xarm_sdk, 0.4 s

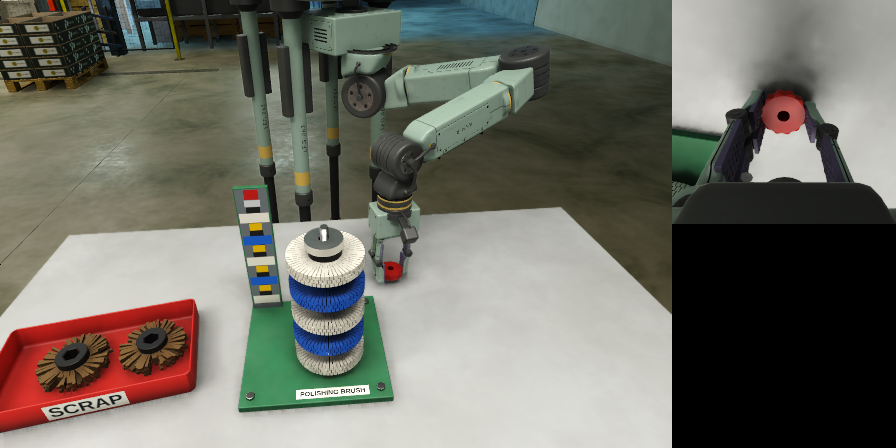R 563 -210 26, 0 0 -100, 34 94 0, 41. Base. Camera 1049 -675 563, -69 47 -54, 58 82 -3
arm.set_servo_cartesian([563.1, -210.4, 26.0, 179.9, 0.2, 159.9])
arm.set_gripper_position(292)
base.move(0.0, 0.0, 0.0)

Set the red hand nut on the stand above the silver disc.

arm.set_servo_cartesian([565.3, -215.6, 96.2, 180.1, 0.3, 161.2])
arm.set_gripper_position(230)
base.move(-0.1, 0.1, 0.0)
